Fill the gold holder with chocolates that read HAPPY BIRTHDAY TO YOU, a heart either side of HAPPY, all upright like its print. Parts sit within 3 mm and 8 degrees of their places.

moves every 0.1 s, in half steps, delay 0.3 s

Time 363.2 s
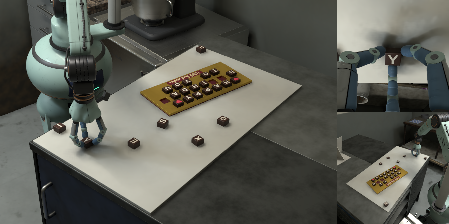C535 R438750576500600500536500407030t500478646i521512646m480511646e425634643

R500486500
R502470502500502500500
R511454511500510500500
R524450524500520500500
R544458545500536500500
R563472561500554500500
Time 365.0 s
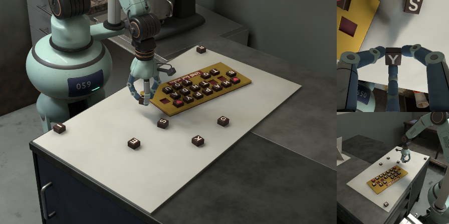C535 R483738620501600498419500442030t500478646i521512647m481512646e441617672

R526526526500524498500
R511518511500510498500t500503499i495497498m502498499
hold
R500502500
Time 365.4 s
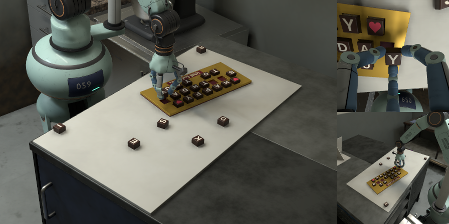C535 R497742634501600497402501479030t500478646i521512647m481512646e449619676

Rm503498499
hold
R500500500502502500500
R500504500
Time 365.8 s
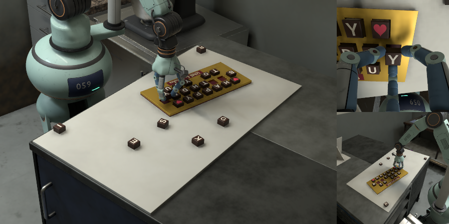C535 R499745635502600497401502484030t500478647i521512647m480511646e450619676

R498508498
R498512498
R500516500
R500516500
R500512500
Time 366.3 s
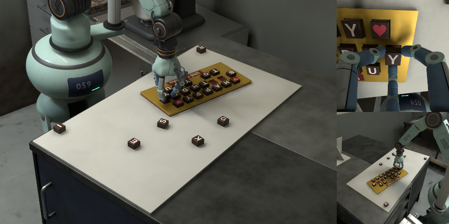C535 R498745635502600498401502485030t500478647i521512647m480511646e450620675

R500506500
hold
hold
Rt500502499i497497499
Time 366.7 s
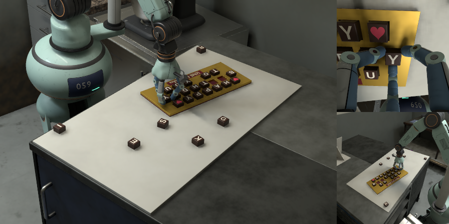C535 R498748635502600498401502485030t500478647i521512647m480511646e452621674

Rt500501500i499499500m501500500
Rt500499500i501501500m499501500
Rt500497500i503502500m497502500
Rt500495500i504503500m495503500
Rt500494500i504502500
Ri502501500
hold
